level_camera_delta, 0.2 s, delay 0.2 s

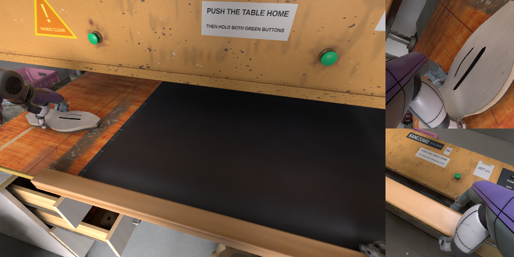R 315 400 104, -14 48 86, -4 -87 48, 29, tips 16 29 122, 21 73 126, 4 73 126, -12 72 121. L -467 374 507, -36 93 10, -27 0 -96, 63, tips 16 -10 124, 20 -89 126, 4 -88 125, -13 -90 122. Camera 391, 0 63 77, 100 0 0

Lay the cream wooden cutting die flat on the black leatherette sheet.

R500500499498500500485t502524492i500475493m501486496r500497500 L500476500501500500485t502467494i500517499m500513498r500505500
